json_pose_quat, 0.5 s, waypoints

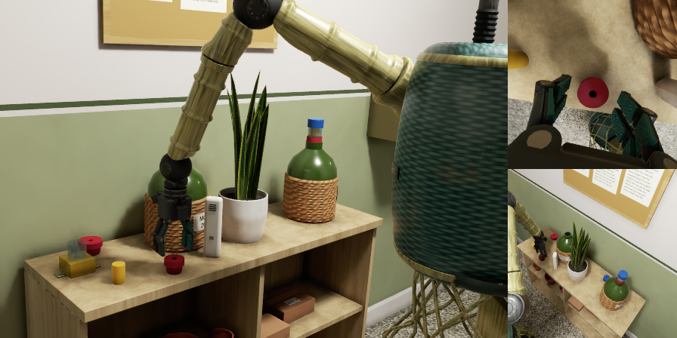R 733 -242 78, 1 0 -100, -79 -61 -1, 75. Camera 489 1202 667, 2 -97 -24, -100 -3 5
{"arm": {"position": [0.733, -0.242, 0.078], "rotation": [0.001, -0.898, 0.440, -0.005], "gripper": 0.075}}

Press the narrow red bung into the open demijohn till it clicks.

{"arm": {"position": [0.730, -0.241, 0.045]}}
